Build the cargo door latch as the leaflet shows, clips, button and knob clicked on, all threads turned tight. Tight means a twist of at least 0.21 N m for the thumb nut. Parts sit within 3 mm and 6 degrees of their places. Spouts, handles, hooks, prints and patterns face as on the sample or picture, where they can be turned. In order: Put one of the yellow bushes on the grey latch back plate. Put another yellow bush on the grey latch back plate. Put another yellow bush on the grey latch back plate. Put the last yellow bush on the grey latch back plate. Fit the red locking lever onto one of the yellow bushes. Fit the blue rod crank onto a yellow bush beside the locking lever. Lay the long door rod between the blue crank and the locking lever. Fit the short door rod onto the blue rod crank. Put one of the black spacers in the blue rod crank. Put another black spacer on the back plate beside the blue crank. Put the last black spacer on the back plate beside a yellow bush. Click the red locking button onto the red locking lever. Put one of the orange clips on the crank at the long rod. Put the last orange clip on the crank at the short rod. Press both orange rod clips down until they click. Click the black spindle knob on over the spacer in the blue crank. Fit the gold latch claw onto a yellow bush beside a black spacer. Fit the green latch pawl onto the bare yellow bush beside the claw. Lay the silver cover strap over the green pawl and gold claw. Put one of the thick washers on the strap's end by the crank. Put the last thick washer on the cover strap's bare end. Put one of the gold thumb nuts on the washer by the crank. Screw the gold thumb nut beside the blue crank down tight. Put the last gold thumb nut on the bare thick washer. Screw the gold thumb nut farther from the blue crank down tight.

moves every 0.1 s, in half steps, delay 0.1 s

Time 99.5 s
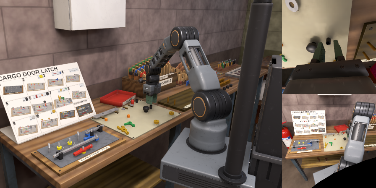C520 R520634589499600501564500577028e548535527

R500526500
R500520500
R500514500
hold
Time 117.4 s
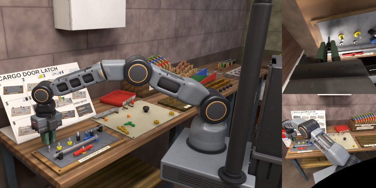C520 R418628463499600500564501577014e500557470

R500518500
R500512500
R500506500
hold
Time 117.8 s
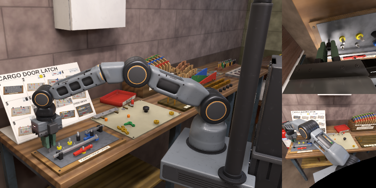C520 R418632463499600500564501577014e500559470

hold
hold
R502518500
R500532500
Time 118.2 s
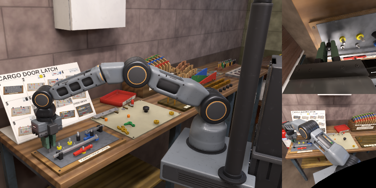C520 R418633463499600500564501577014e500559470

R500530500
R500516500
hold
hold
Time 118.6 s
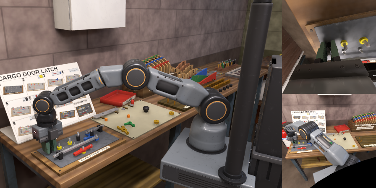C520 R418637463499600500564501577014e499561470

R500500500500500498510
R500500500500500500506
R500500500500500500500
hold
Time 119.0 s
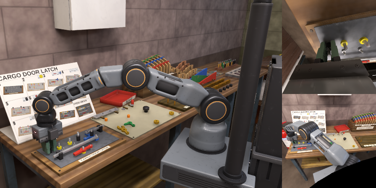C520 R418637463499600500564501577015e499561470

hold
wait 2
R500492502
R500480502
R500460502
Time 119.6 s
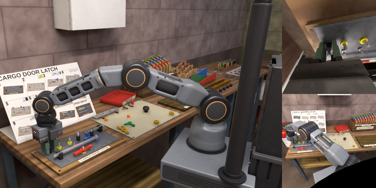C520 R418636463499600500564500577020e499560470

R501446504
R510446518500502500500
R519456537500502500508
R533468563500504500500
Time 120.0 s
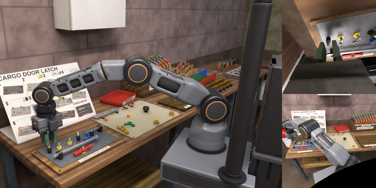C520 R419626466499600500565501576020e502553472

R542478583500506500500
R551488596500508500500
R552496599500510500500
R552498599500510498500
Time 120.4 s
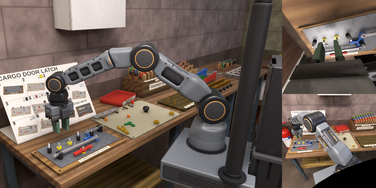C520 R429622483499600500568501573028e510542480

R552498599500510498500
R552500599500510500500
R550500598500512500500
R550500598502512498500
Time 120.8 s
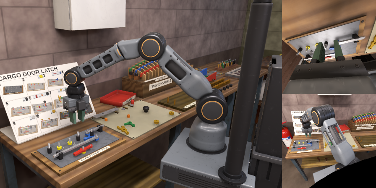C520 R440622504499600500573501568028e516536489

R552500601502512498500
R552498599500512500500
R552500599500512500500
R552500601500514500500
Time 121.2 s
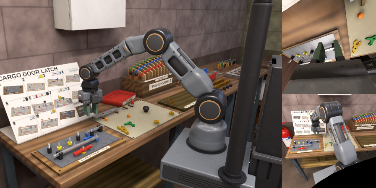C520 R451622524499600500579501561028e522534497

R552500601500514500500
R552500599500512500500
R552500601502512498500
R552500601502512498500
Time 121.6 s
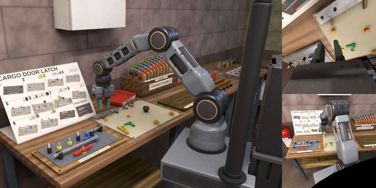C520 R462622545499600500584501554028e526534506

R550500598500512500500
R552500599500512500500
R552500599500512500500
R550500598502512500500
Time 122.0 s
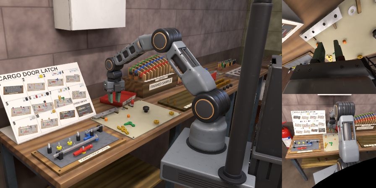C520 R473622566499600500589501546028e530537516

R550500598502510500500
R552502601500510498500
R552506599500510498500
R548514590502508500500
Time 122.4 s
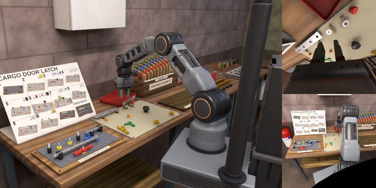C520 R484622587500600500592500539028e534544526

R541522579502506500500
R532534561500504500500
R520540541500502500500
R509538522
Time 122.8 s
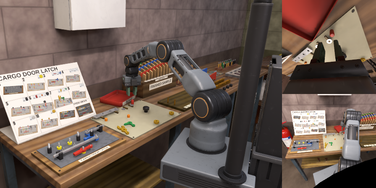C520 R492628602500600500594500535028e535553534

R503530508
R500516502
hold
hold
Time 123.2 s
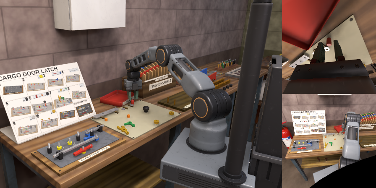C520 R493633604500600501594500535028e535555536

R500510498
R500522498
R500526498
R500520500
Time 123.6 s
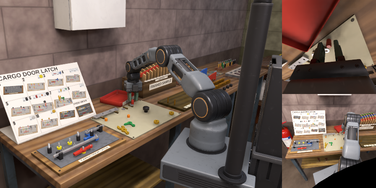C520 R493636604500600501594500535028e535556536

R500514500
R500510500
R500506500
hold
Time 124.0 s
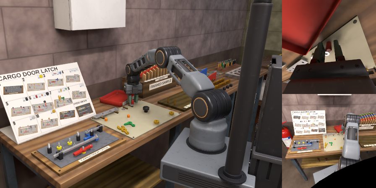C520 R493639604500600501594500535028e534557537

R500500500500502500472
hold
R500500500500500500500
hold
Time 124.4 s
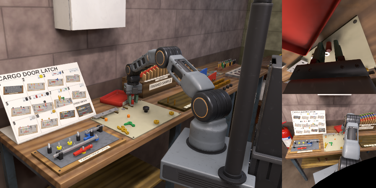C520 R493639604500600501594500534028e534557537

hold
hold
hold
hold
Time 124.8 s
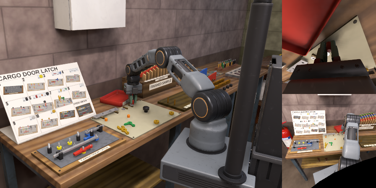C520 R493639604500600501594500534014e534557537

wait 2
R500492500
R500480500
R499458494500498500500
R496444487
R491440476500496500500
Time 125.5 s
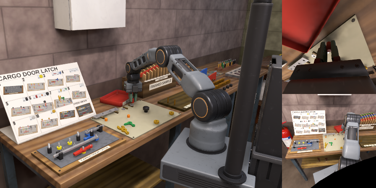C520 R493633603499600501594500535014e535553535

R489446464500496500500
R485456449500494500500
R483464439500494500500
R478478426500494500500
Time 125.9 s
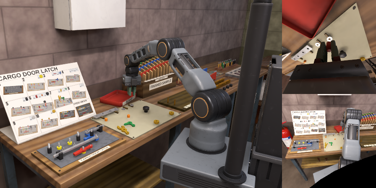C520 R490622595499600501592500538014e536543527

R474486415498492500500
R470494403498490500500
R469498396500490500500
R469500394500488500500
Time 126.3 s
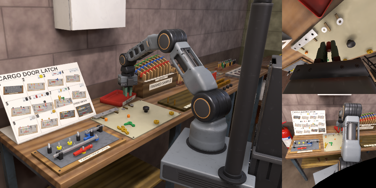C520 R484620576499600501590500544014e535534516

R468498390498488500500
R469500392498488500500
R467500392500486500500
R467500394500486500500
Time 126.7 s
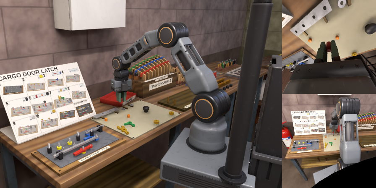C520 R478620554499600501586500552014e534528505

R469500394498486500500
R469500394498486500500
R469498394500486500500
R467500392500486500500
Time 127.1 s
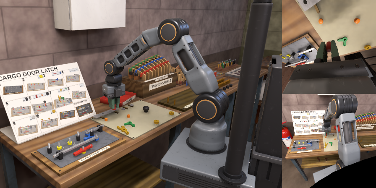C520 R471620531499600501580500560014e533525496

R467500394498488500500
R469500394498488500500
R467500394498488502500
R467500392500488502500
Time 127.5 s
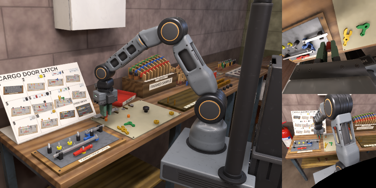C520 R464620509499600501574500567014e531524487

R467500392500488500500
R467500392500488500500
R469502396498490500500
R469508396498492500500
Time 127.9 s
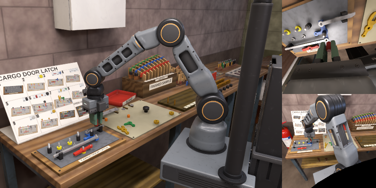C520 R457620486499600501568500573014e528525479

R470514403498494500500
R475524422500494500500
R484532445
R492532471
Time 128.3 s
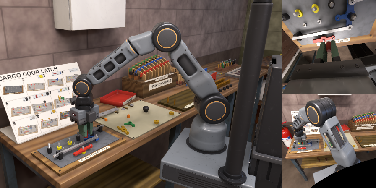C520 R451624468500600501564500576014e522529472

R496526487
R498514498
hold
hold
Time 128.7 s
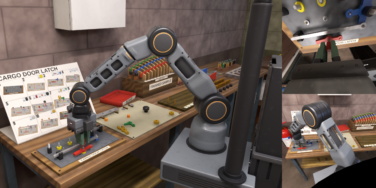C520 R450628465499600500564500576014e520531471

R500504502
R500508502
R500512500500498500500
R500514500
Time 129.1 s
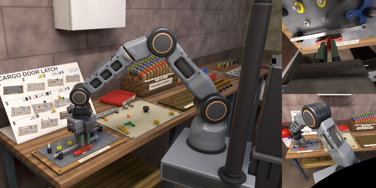C520 R450630465499600500564500577014e519531471

R502514500
R502512500
R500512500
R500516500
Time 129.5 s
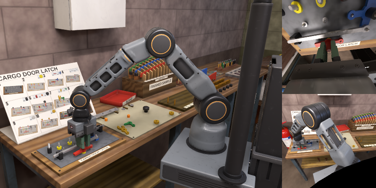C520 R450632465499600501564500577014e518532471

R500522500
R500528500
hold
hold
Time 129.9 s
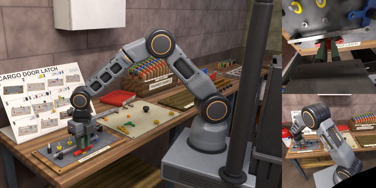C520 R450632465499600500564501577014e518533471

R500516500
R500504500
R500500500
R500498500
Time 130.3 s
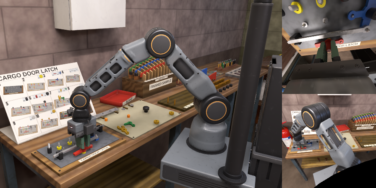C520 R450632465499600500564500577014e519532471

hold
hold
R500498500500500500510
R500498500500500500506
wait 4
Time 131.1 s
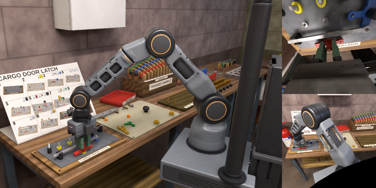C520 R450632465499600500564500577020e519532471

R500494500
R500486500
R502474502
R501464506
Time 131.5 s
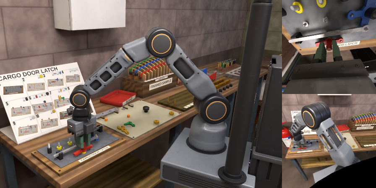C520 R450630465499600500564500577020e520531471

R503460521500500500507
R504466539
R509474562
R510482582
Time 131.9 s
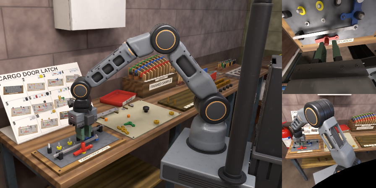C520 R451622471499600500564501577021e524528475

R514490597
R515496605
R514498609
R516500611
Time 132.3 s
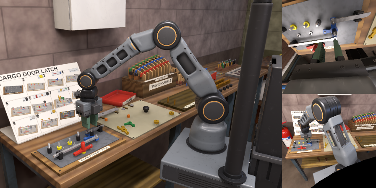C520 R454620491499600500564501577027e526527483

R516500610
R516500611
R514500609
R515502605
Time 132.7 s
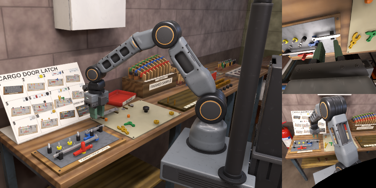C520 R457620515499600500564501577027e527528492

R512504597
R511510589
R511518576
R509526564
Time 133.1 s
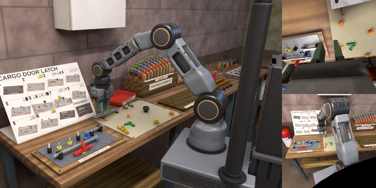C520 R460622534499600500564500577027e526531501

R505532547
R505540533
R503540521
R501534510
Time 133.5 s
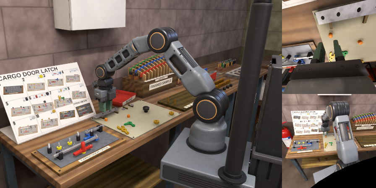C520 R462629544499600500564500577027e523536506

R500522502
hold
hold
hold
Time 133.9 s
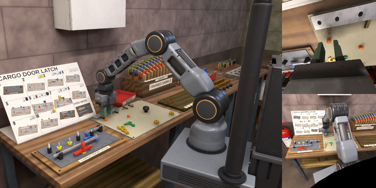C520 R462633544499600501564500577027e522537507

R500512500
R500524500
R500536500
R500538500
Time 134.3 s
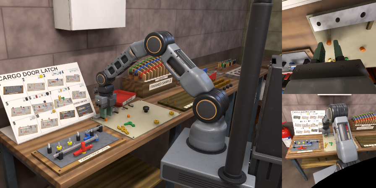C520 R461637544499600501564500577027e521539507

R502528500
R500516500
hold
hold
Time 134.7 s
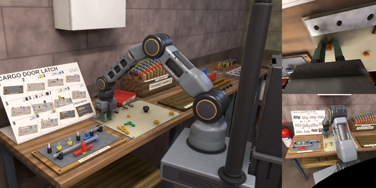C520 R462642544499600501564500577027e520541508

hold
R500500500500500500473
R500500500
hold
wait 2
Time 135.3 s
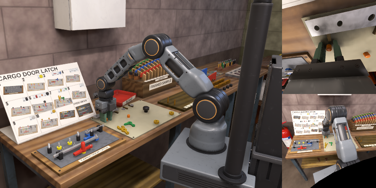C520 R461641544499600501564500577016e520541508

hold
hold
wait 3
R500492500
R500480500
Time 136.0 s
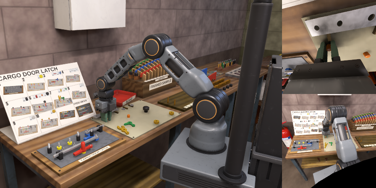C520 R461641544499600501564500577014e520541508

R501462496
R501450492
R500444484
R499448478
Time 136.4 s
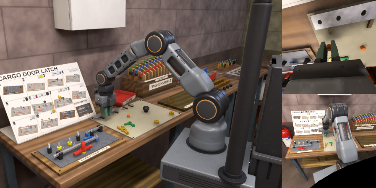C520 R462632543499600501564500577014e523536505

R497454465
R498462455
R498470447
R496476443
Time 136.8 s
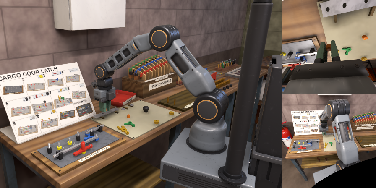C520 R461623534499600501564500577014e526531500

R497486435
R497492427
R497496413
R496500402
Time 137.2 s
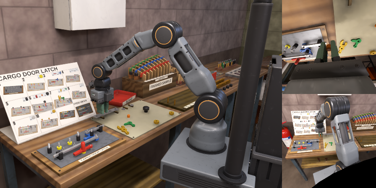C520 R460621519499600501564500577014e528527492

R495502394
R495504396
R497510407
R497516421
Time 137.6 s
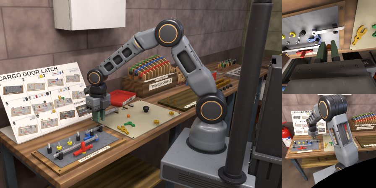C520 R459622497499600501564500577014e529525484

R496522441
R498528457
R500530476
R501526490
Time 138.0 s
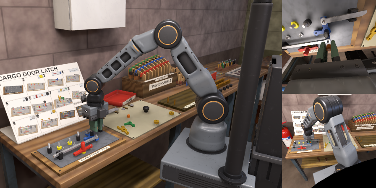C520 R459628488499600501564500577014e526526481

R500514498
hold
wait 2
R500502502
R500506502
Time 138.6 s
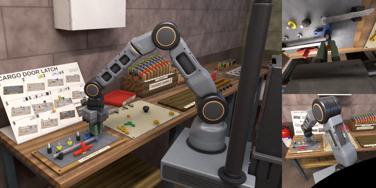C520 R459630487499600501564500577014e525527481

R500512500
R500514500
R500512500
R500508500
